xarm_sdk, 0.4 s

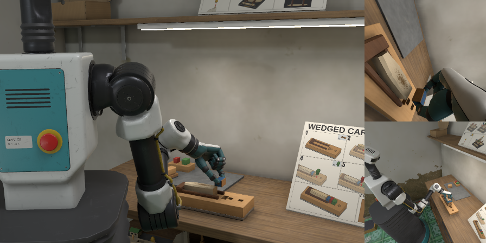R 424 -416 906, -32 -54 -78, 86 -51 1, 16, tips 15 24 124, 15 66 125, 7 45 62, -10 43 56, -22 42 51. Base. Camera -887 -271 1374, 98 -2 -21, -2 -100 -2
arm.set_servo_cartesian([423.9, -416.2, 905.5, 179.4, 39.0, 59.0])
arm.set_gripper_position(143)
arm.move_thumb(15.3, 24.2, 124.2)
arm.move_index(15.2, 66.0, 125.2)
arm.move_middle(6.7, 44.7, 62.5)
arm.move_ring(-10.1, 43.1, 55.8)
arm.move_little(-21.8, 41.5, 50.9)
base.move(0.0, 0.0, 0.0)

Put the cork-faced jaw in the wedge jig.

arm.set_servo_cartesian([421.2, -415.7, 900.7, 180.1, 39.4, 58.7])
arm.set_gripper_position(8)
arm.move_thumb(16.1, 37.0, 121.1)
arm.move_index(17.0, 53.1, 121.5)
arm.move_middle(6.7, 44.7, 62.4)
arm.move_ring(-10.2, 43.4, 55.5)
arm.move_little(-21.4, 41.5, 50.9)
base.move(-0.2, -0.1, 0.0)
